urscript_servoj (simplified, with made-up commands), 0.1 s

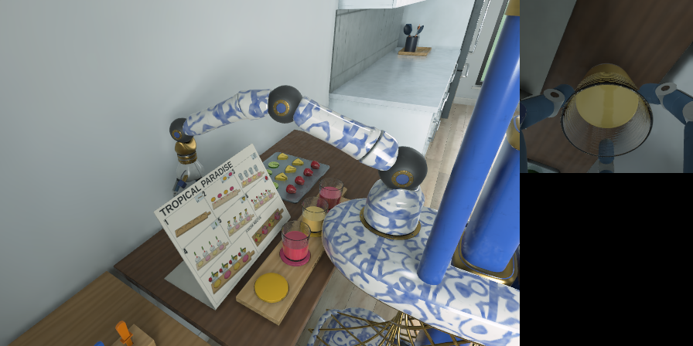R joints -12 59 8 55 -8 67 20, 654 170 100, 0 0 -100, 100 0 0, 75, tips 0 -44 146, 39 22 146, -41 23 146. Torso joints 592. Base. Camera 2 724 691, 48 -71 -52, -84 -54 -4
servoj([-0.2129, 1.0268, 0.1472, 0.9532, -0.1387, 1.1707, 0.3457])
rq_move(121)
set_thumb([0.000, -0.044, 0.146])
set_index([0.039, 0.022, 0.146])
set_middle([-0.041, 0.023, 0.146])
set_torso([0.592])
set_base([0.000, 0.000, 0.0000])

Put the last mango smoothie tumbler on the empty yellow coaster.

servoj([-0.2091, 0.9650, 0.1580, 0.9412, -0.1391, 1.2446, 0.3056])
rq_move(148)
set_thumb([0.000, -0.029, 0.143])
set_index([0.019, 0.011, 0.142])
set_middle([-0.020, 0.011, 0.141])
set_base([0.000, 0.000, -0.0001])
